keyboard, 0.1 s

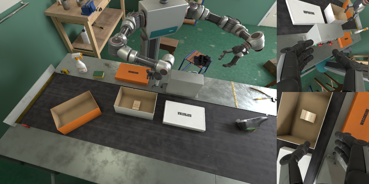R 105 815 638, -33 94 5, -17 -11 98, 64, tips 0 -43 145, 23 38 147, 0 39 147, -23 38 147. L 637 715 755, -72 64 -26, -66 -54 52, 48, tips 0 34 146, 23 -32 147, 0 -32 147, -23 -33 147. Base. Camera 1038, 0 83 56, 100 0 0

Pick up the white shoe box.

R> a14 f4 w2 k1 e3 j2 x7 thumb 0 2 0 index 0 -1 0 middle 0 -1 0 ring 0 -1 0 L> a2 f1 w5 k1 e1 j1 x10 thumb 0 -1 0 index 0 2 0 middle 0 2 0 ring 0 2 0
